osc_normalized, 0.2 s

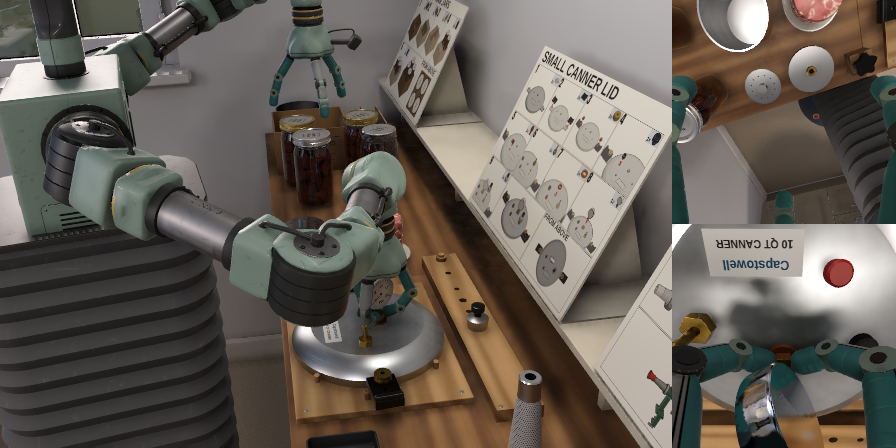R 441 -252 43, 0 0 -100, 64 77 0, 14, tips 0 -15 131, 13 8 132, -13 8 132. L 459 161 298, 0 0 -100, 0 -100 0, 142, tips 0 82 147, 71 -41 147, -71 -41 147. Base. Camera 129 -1177 673, 24 87 -43, 96 -29 -5

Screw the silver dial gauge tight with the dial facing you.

[0.003, 0.004, 0.000, 0.000, 0.001, 0.067, 0.99, 0.000, -0.039, 0.024, 0.050, 0.033, 0.044, -0.048, 0.027, 0.038, 0.000, 0.000, 0.000, 0.000, 0.000, 0.000, -1.00, 0.000, 0.000, 0.000, 0.000, 0.000, 0.000, 0.000, 0.000, 0.000, 0.000, 0.000, 0.000]
